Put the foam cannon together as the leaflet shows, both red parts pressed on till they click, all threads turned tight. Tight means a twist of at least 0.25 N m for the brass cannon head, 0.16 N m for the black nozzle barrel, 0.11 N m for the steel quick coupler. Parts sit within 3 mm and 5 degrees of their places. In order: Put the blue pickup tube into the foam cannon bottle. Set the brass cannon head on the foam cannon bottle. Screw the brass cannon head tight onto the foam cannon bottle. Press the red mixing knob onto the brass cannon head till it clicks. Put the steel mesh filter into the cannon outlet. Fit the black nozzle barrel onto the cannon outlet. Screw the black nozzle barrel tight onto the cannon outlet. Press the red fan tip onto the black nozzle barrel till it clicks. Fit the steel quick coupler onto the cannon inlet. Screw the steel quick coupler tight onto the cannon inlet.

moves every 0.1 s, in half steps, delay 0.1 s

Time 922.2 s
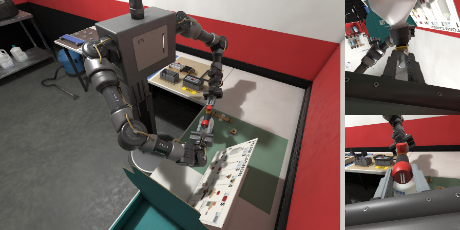C548 R542668393531497595594485469036e460629343 L552667423469504405582451472020e581632545

L498500500465506387500
L498500500465504387500e511490493
L500500500463504385500
L500500500463504385500
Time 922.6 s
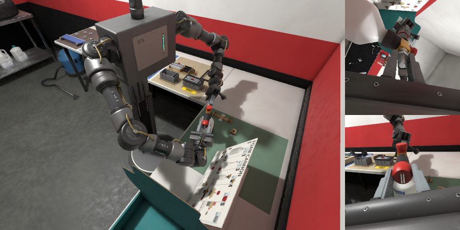C548 R542668393531497595594485469036e460629343 L552667423469503405520403490020e582631544

L500500498465506385500
L498500500465504385500
L498500500465504387500e509492493
L500500500463504387500
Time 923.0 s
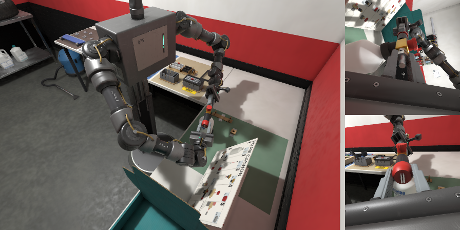C548 R542668393531497595594485469036e460629343 L552667423469504405444418515020e584630543

L500500498463506385500
R500500500 L500500498463506385500
L500500498463504385500
L498502500463504385500e507492493
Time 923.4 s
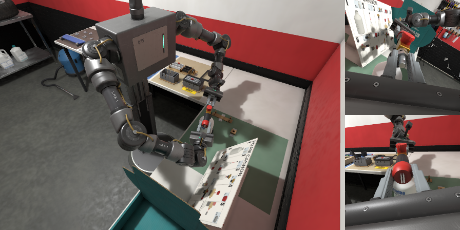C548 R542668393532497595594485468036e459629343 L552667423469503405405488530020e585629541

L498500500463504385500
L500500498473504411500
L500500498488502457500
hold
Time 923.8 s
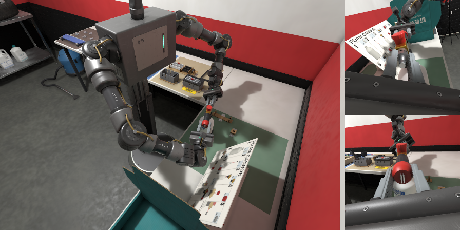C548 R542668393532497595594485468036e460629343 L552667423469503405421555528020e586628540

L500500500500500498500
hold
hold
L500500500500500500511
hold
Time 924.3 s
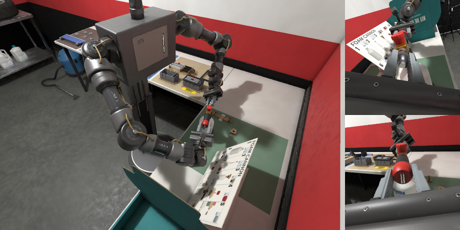C548 R542668393532498595594485468036e460629343 L552667423469503405422557527021e586628540

hold
hold
L500500500503500510500
L500500500516498549500
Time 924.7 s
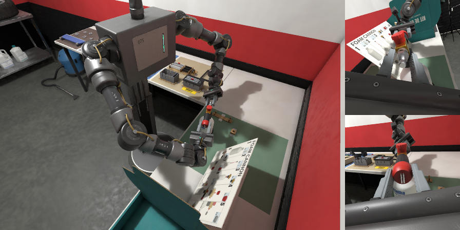C548 R542668393531498595594485469036e460629343 L552667423469503405422557527031e586628540

L500500500529496589500
L498500500535496609500
L500500500537496613500e498502502
L500500500537496615500
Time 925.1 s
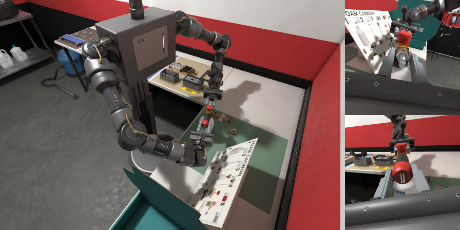C548 R542668393531498595594485469036e460629343 L552667423469504405406487530031e585629541

L500502500537496615500
L500502500537496613500
L500500500537496615500
L500500500537496615500e498504504
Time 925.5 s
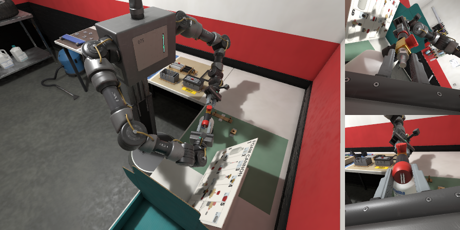C548 R542668393531497595594485469036e460629343 L552667423469504405437424517031e584630542

L498500500537496615500
L500498498537496613500
L500500500537496613500
L498500500539496616500
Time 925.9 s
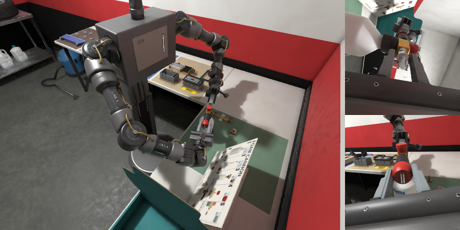C548 R542668393531497595594485469036e460629343 L552667423469504405521403489031e583631543

L498500500537496613500e496504504
L498500500537494615500
L500500500537494613500
L498500500537496613500
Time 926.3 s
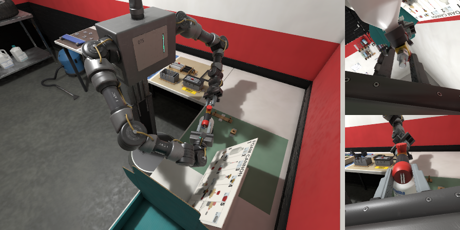C548 R542668393531497595594485469036e460629343 L552667423469504405583452471031e581633544

L498498500537496615500e496502504
L500500500537496615500
L500498500533496605484
L500500500520498568500
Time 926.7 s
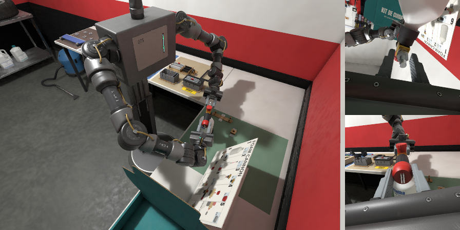C548 R542668393531498595594485469036e460629343 L552667423469504405593523471031e580633545

hold
L500500500502500504500
hold
hold
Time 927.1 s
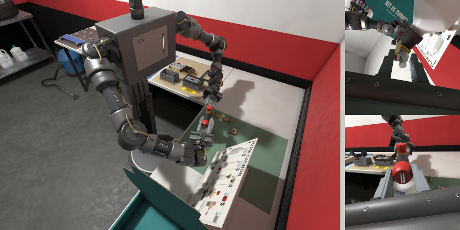C548 R542668393531498595594485469036e460629343 L552667423469504405586543473024e580634545

hold
hold
L500500500497500490500
L500500500484502451500
L500500500471504411500
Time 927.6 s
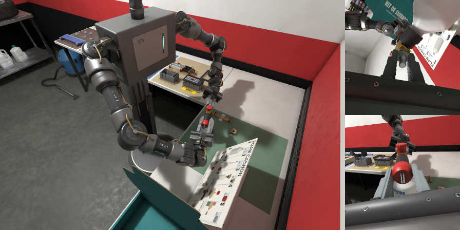C548 R542668393531497595594485469036e460629343 L552667423469504405587541473020e580634545

L500500500465504391500e511492493
L500500500463504387500
L500500500463504385500
L500500500463504385500
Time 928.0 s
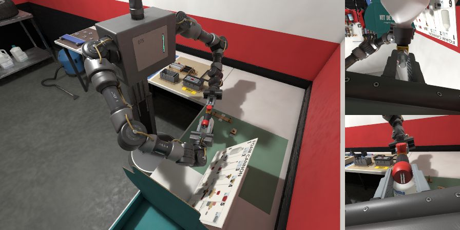C548 R542668393531498595594485469036e459629343 L552667423469503405591471470020e581633544

L500500500463506385500
L500500500463506385500e509490493
L500500500463504385500
L498500500465504387500
